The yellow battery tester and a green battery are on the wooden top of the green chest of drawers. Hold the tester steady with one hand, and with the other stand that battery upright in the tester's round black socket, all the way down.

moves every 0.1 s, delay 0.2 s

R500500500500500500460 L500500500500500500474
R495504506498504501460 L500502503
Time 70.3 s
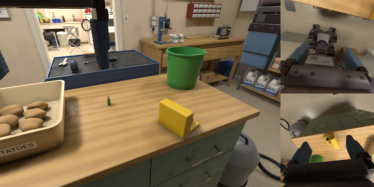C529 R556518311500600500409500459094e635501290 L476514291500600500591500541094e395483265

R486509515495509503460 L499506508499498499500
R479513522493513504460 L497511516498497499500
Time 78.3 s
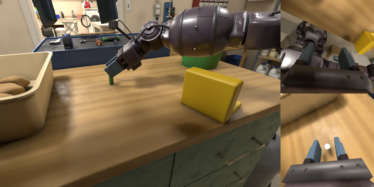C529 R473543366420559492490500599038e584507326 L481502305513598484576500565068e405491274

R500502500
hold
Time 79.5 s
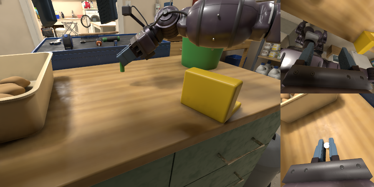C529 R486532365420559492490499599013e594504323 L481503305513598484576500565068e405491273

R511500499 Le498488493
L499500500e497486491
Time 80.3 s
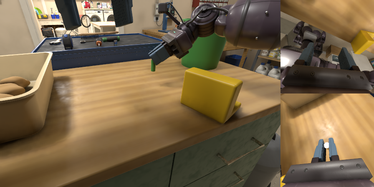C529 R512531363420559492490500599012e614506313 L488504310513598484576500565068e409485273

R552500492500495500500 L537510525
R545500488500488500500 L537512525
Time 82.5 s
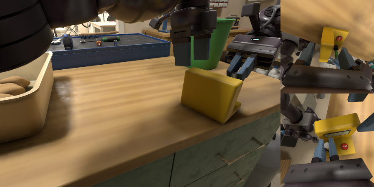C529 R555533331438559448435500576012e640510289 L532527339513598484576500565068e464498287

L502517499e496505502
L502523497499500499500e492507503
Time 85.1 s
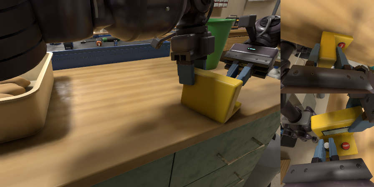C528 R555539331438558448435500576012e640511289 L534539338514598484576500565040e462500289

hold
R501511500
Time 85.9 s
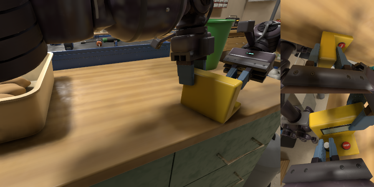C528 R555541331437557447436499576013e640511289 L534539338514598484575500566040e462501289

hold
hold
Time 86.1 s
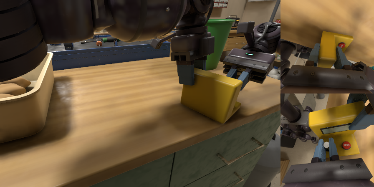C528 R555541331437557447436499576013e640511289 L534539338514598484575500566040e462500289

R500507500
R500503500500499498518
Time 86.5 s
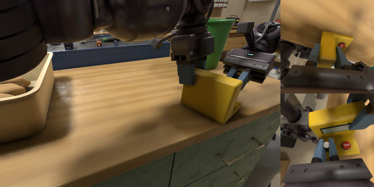C528 R555541331437557447435500576012e640511289 L534539338514598484575500566040e462500289

hold
hold
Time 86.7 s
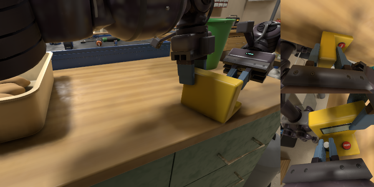C528 R555541330438558447435500576012e640511289 L534538337514598484576500566040e462500289

hold
R501498501
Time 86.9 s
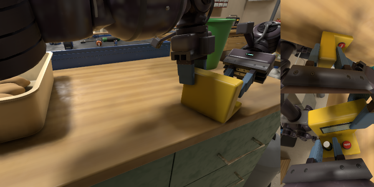C529 R555542330438559447435500576030e640511289 L534538337514598484576500565040e462500289

R509489508
R519479514
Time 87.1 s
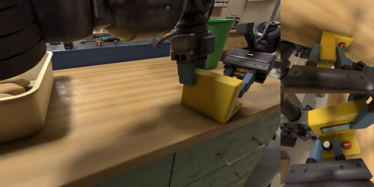C529 R556542330438559447435500576030e640511289 L534538337514598484576500565040e462500289

R530472509
R536471497e511500482
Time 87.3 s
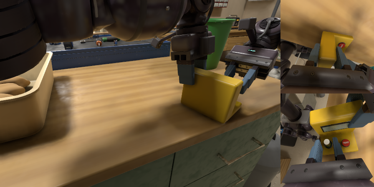C529 R558538333439559447435500576030e640511289 L534538337514598484576500565040e462500289

R537478481
R534486469
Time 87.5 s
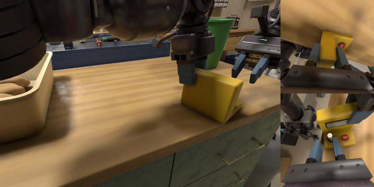C529 R565532334438559448435500576030e641511287 L534538337514598484576500565040e462500288

R526491470
R518494479
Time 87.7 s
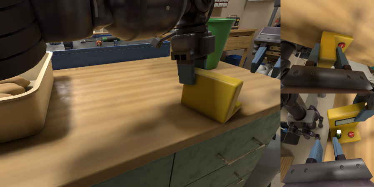C529 R573528329438559448435500576030e645512281 L534538337514598484576500565040e462500289

R508497490
hold
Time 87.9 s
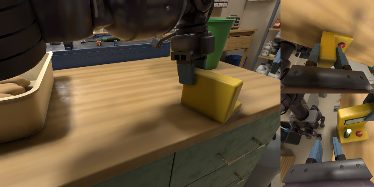C528 R578526323438559448435500576030e649514274 L534538337514598484576500565040e461500289

R500501500
hold
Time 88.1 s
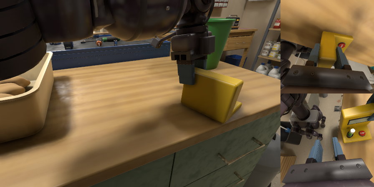C529 R580525321438559448435500576030e650515271 L534538337514598484576500565040e462500289

hold
hold
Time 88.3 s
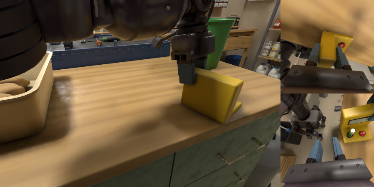C529 R580525321438559447435500576030e650515271 L534538337514598484576500565040e462500289

hold
hold
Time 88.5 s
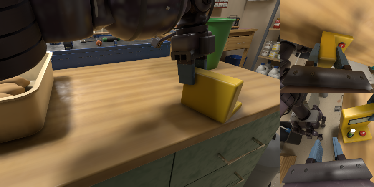C529 R580525321439559447435500576030e650515271 L534538337514598484576500565040e462500289

hold
L500501500500500500528
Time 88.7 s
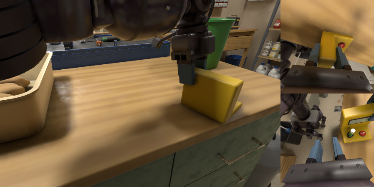C529 R580525321439559447435500576030e650515271 L534538337514598484576500565040e462500289

hold
hold
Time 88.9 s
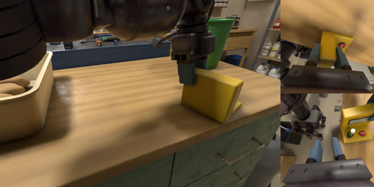C529 R580525321439559447435500576030e650515271 L534538337514598484576500565040e462500289

hold
hold
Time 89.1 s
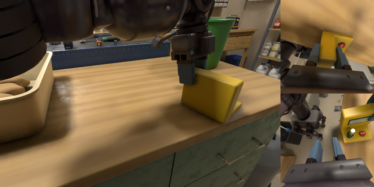C529 R580525321439559447435500576030e650515271 L534538337514598484576500565045e462500289

hold
L499492502
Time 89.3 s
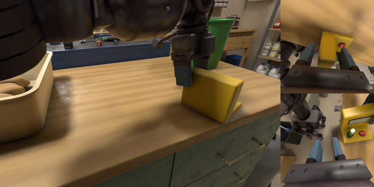C529 R580525321439559447435500576030e650515271 L534539337514598484576500565068e462500289

L497478504
R500500500 L493465503
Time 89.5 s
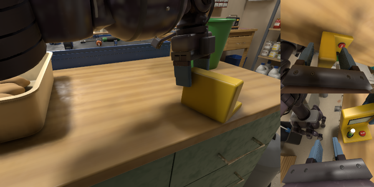C529 R580525321439559447435500576030e650515271 L534538337514598484576500565068e462500289

L489457501
L482458495
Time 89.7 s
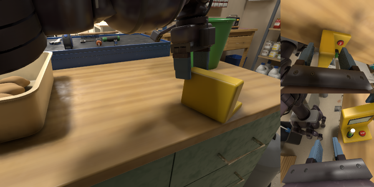C529 R580525321439559447435500576030e650515271 L533532338514598484576500565068e463498288

L475466484
L474476480
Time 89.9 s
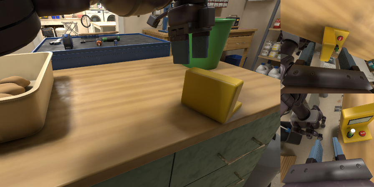C529 R580525321439559447435500576030e650515271 L530523338514598484576500565068e463494287

R499500500 L479484483
L489491489
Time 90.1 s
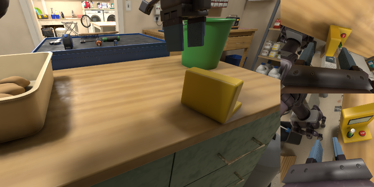C529 R580525321439559447435500576030e650515271 L524516334514598484576500565068e457490286

L495496495
hold
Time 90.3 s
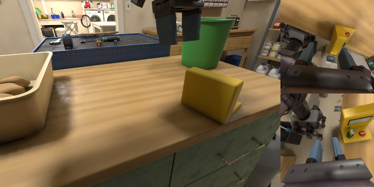C529 R579525321438559447435500576030e650515272 L520513331514598484576500565068e448487285

hold
hold
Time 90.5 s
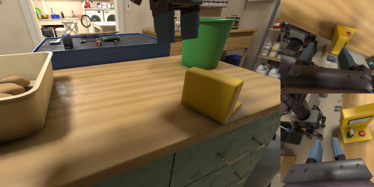C529 R579525321439559447435500576030e650515272 L520512330514598484576500565068e448486284

hold
hold
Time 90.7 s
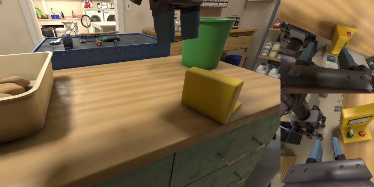C529 R579525321439559447435500576030e650515272 L520512330514598484576500565068e448486284

hold
hold
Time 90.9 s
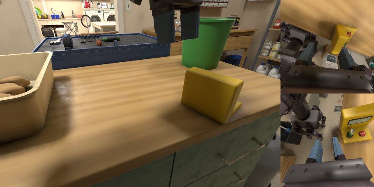C529 R579525321439559447435500576030e650515272 L520512330514598484576500565068e448486284

hold
hold
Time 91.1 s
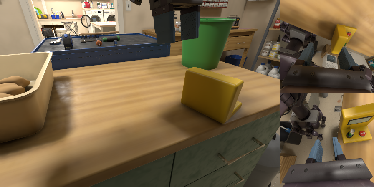C529 R579525321439559447435500576030e650515272 L520513330514598484576500565068e448487284

hold
hold
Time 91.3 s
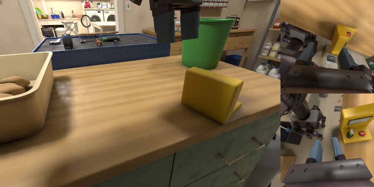C529 R579525321439559447435500576030e650515272 L520513330514598484576500565068e448487284

hold
hold
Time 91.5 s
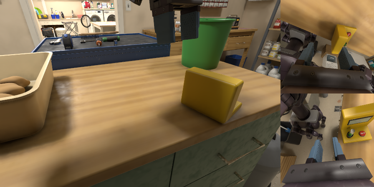C529 R579525321439559447435500576030e650515272 L520513330514598484576500565068e448487284

hold
hold
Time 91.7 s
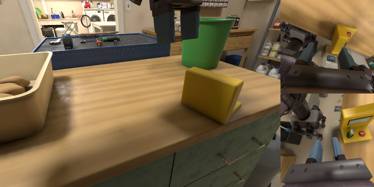C529 R579525321439559447435500576030e650515272 L520513330514598484576500565068e448487284

hold
hold
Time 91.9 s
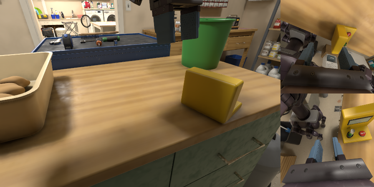C529 R579525321439559447435500576030e650515272 L520513330514598484576500565068e448487284

done
